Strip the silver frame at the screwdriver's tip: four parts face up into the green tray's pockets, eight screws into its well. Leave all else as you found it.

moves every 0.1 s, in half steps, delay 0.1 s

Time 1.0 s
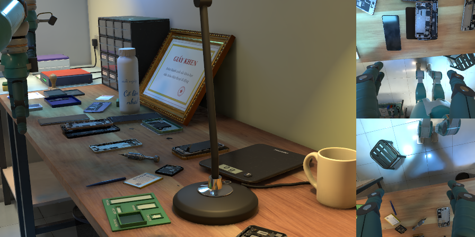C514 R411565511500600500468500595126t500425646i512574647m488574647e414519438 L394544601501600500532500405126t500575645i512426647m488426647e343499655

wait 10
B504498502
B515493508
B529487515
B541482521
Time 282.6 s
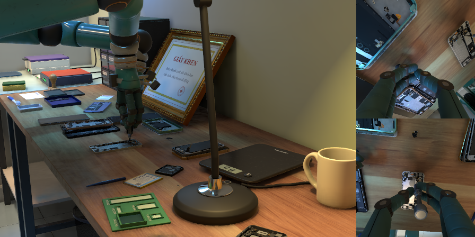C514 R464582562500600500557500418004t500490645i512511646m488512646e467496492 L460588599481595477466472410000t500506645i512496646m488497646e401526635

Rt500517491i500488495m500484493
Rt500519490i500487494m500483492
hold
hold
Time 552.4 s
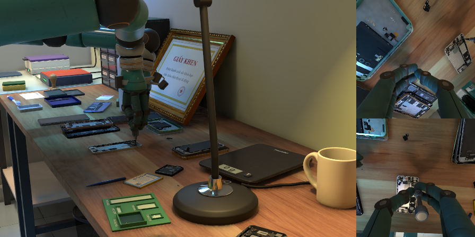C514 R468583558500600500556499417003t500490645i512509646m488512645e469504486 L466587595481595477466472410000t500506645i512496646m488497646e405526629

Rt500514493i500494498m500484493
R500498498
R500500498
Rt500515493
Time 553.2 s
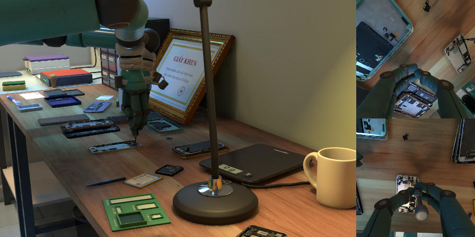C514 R468583558500600500556500417004t500490645i512510646m488512645e469504486 L466587595481595477467472410000t500506645i512496646m488497646e405526629

R500504500
hold
Rt500517492i500491497m500482492
Rt500519490i500489496m500481491
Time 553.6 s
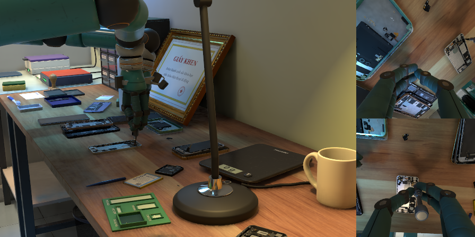C514 R468583558500600500556500417004t500490645i512510646m488512645e469504486 L466587595481595477467472410000t500506645i512496646m488497646e405526629

Rt500521489i500488495m500479490
hold
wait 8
R500504500500496500500
R498504500500470500500
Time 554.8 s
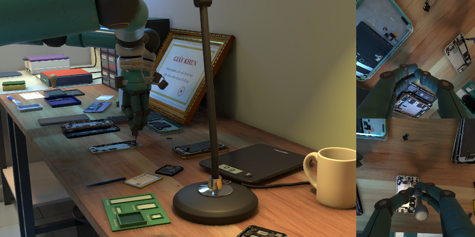C514 R468583558500600500556500417003t500490645i512509646m488512645e469504486 L466587595481595477466472410000t500506645i512496646m488497646e405526629

R498504500500440500500
R498504498500414502500e500504502
R496504499498398502500
R496504499498392500500
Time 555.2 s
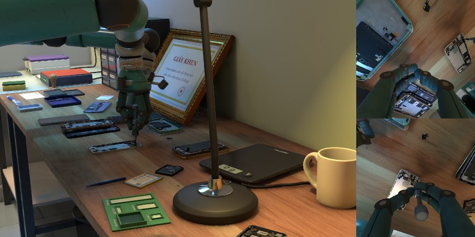C514 R468583558500600500592500461003t500490645i512509646m488512645e469505486 L466587595481595477466472410000t500506645i512496646m488497646e405526628

R496504499500390500500e501508496
R497504496500390500500
R497504496500390500500e500500500
R497504496498392500500
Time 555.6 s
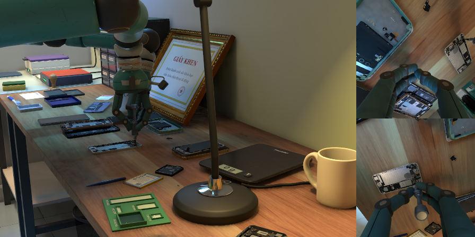C514 R467583558500600500592500539003t500490645i512509646m488512645e470506485 L466587595481595477466472410000t500506645i512496646m488497646e405526629

R497504496498392500500
R499504496498390500500
R501504496498390500500e501506494
R501504496498390502500
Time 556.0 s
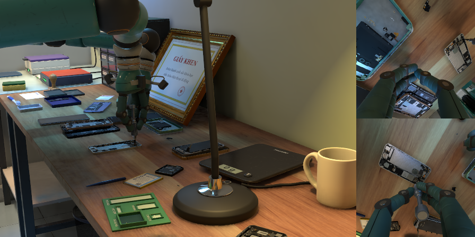C514 R467583557501600500536500593003t500490645i512509646m488512645e470507485 L466587595481595477467472410000t500506645i512496646m488497646e405526629

R500504498498398502500e500500500
R500504498500436500500
R500504498500476500500
hold
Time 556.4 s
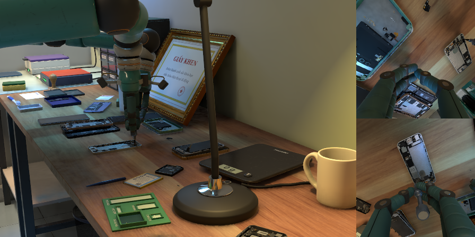C514 R467583557500600500488500599003t500490645i512509646m488512645e470507484 L466587595481595477466472410000t500506645i512496646m488497646e405526628

hold
R500504500500500500500
hold
Rt500518491i500491496m500482492
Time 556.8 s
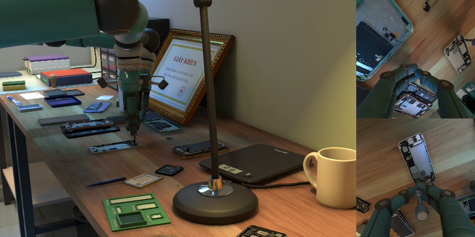C514 R467583557500600500488500599003t500490645i512509646m488512645e470507484 L466587595481595477466472410000t500506645i512496646m488497646e405526629

Rt500520490i500489495m500480491
Rt500521489i500488495m500479490
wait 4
R500498500
R500494500
R500494500t500519491i500490496m500481492
Rt500514493i500494497m500484493
hold
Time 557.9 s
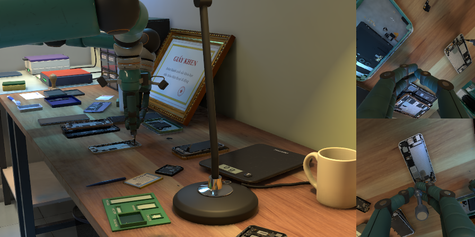C514 R467582557500600500488500599003t500490645i512509646m488512645e470506484 L466587595481595477467472410000t500506645i512496646m488497646e405526629

R502500500i500493497
hold
R502502498
R500504498
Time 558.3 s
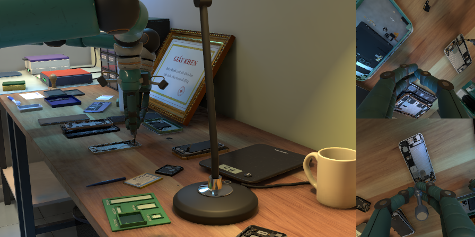C514 R467582557500600500488500599004t500490645i512510646m488512646e470506484 L466587595481595477467472410000t500506645i512496646m488497646e405526629

R500506500
hold
R500502500
R500502500
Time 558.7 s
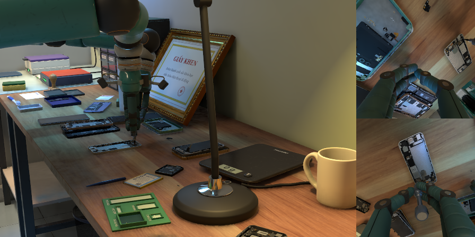C514 R467583557500600500488500599004t500490645i512510646m488512646e470507484 L466587595481595477467472410000t500506645i512496646m488497646e405526629

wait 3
Rt500515493
Rt500517491i500491496m500482492
Rt500520490i500489495m500480491
Rt500521489i500488495m500479490
Rt500519490i500490496m500481491
Rt500521489i500488495m500479490
hold
hold
R500496500
R500492500
Rt500518491i500490496m500481491
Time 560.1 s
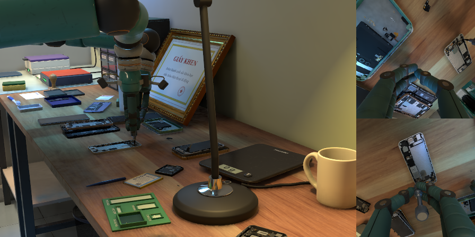C514 R467583557500600500488500599003t500491645i512509646m488512646e470507484 L466587595481595477467472410000t500506645i512496646m488497646e405526628

Rt500514493i500493497m500484493
R500500502
R501500504
hold
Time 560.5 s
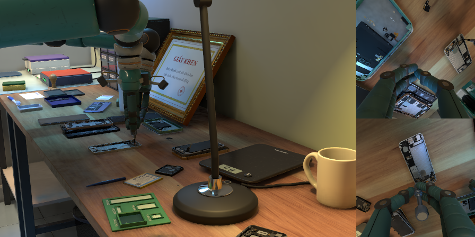C514 R467582557500600500488500599004t500490645i512510646m488512646e470507484 L466587595481595477466472410000t500506645i512496646m488497646e405526628

R500502502
R500504500
R500506500
R500504500
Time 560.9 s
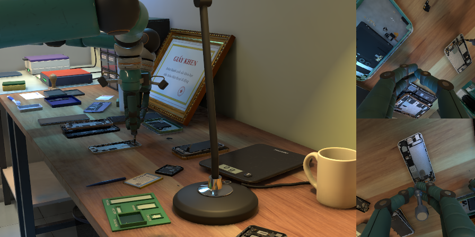C514 R467583557500600500488500599004t500490645i512510646m488512646e470507485 L466587595481595477467472410000t500506645i512496646m488497646e405526629

R500504500
Rt500517492i500491497m500482492
Rt500519490i500490496m500481491
Rt500521489i500488495m500479490
hold
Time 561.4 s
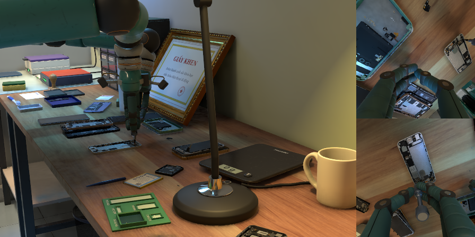C514 R467583557500600500488500599003t500490645i512509646m488512646e470507485 L466587595481595477467472410000t500506645i512496646m488497646e405526629

hold
hold
hold
hold
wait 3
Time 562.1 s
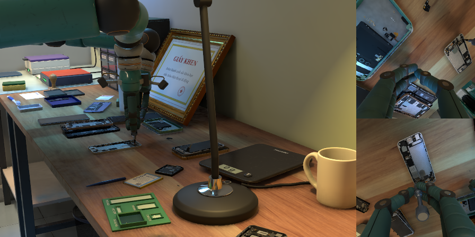C514 R467583557500600500488500599003t500490645i512509646m488512646e470507485 L466587595481595477466472410000t500506645i512496646m488497646e405526628

hold
hold
R500502498
R500498498
hold
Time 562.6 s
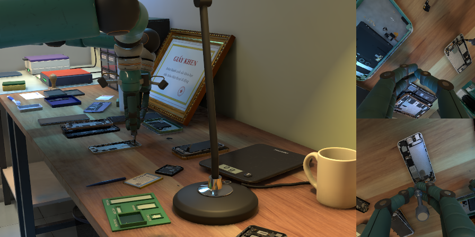C514 R467583557500600500488500599003t500490645i512509646m488512646e470507484 L466587595481595477466472410000t500506645i512496646m488497646e405526628

Rt500518491i500490496m500481491
R500500500t500514494i500494498m500484493
R500502500
R500504500i500493497
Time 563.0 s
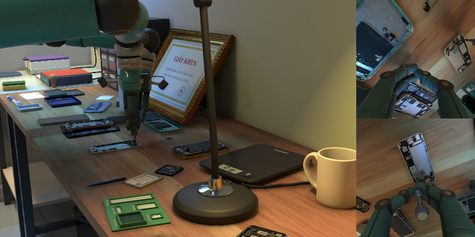C514 R467583557500600500488500599004t500490645i512510646m488512646e470507484 L466587595481595477466472410000t500506645i512496646m488497646e405526629

R500504500t500515493
Rt500516492i500492497m500483492
R500504500t500518491i500491496m500481491
Rt500520489i500489495m500480490
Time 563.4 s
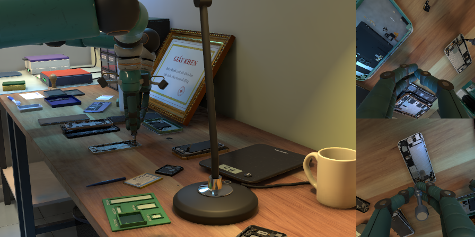C514 R467583557500600500488500599004t500490645i512510646m488512646e470507484 L466587595481595477467472410000t500506645i512496646m488497646e405526629

Rt500521489i500488495m500479490
hold
R500504500
hold
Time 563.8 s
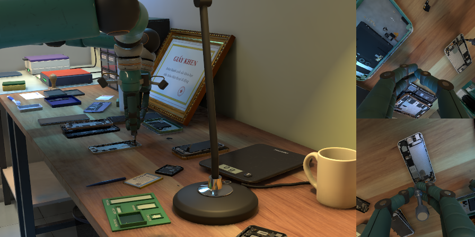C514 R467583557500600500488500599003t500490645i512509646m488512645e470507484 L466587595481595477467472410000t500506645i512496646m488497646e405526629

hold
hold
hold
hold
